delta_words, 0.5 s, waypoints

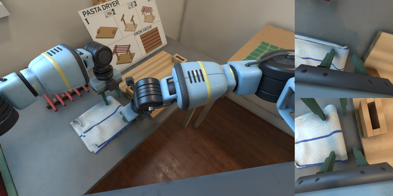R -64 486 284, -33 91 24, 71 8 70, 52. L -152 488 365, 4 99 -14, 71 7 70, 52. Base. Head -8 53. Camera 507, 0 80 60, 100 0 0

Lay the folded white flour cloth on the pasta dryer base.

R left 2 down 6 away 2 L down 6 near 2 tipaway 0 B500500500 E500500
